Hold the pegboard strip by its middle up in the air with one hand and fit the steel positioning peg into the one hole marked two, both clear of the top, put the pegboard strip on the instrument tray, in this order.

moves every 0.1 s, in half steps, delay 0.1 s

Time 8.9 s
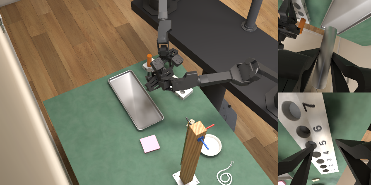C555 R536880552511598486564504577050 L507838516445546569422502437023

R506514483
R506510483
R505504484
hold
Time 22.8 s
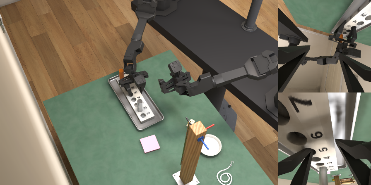C555 R496884519511594469584508554049 L527835511452544576416499446066

R498346527486500503500
R508338537
R515334549485498505500
R516340551487500506500
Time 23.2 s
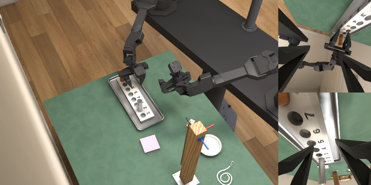C555 R496872525511595469584508554049 L527835511452544576416499446066

R516350551488500504500
R515368544
R514390532
R510410518
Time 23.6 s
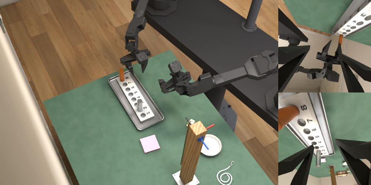C555 R498858534510594468584509554049 L527835511452544576416499446066

hold
hold
hold
R504442498
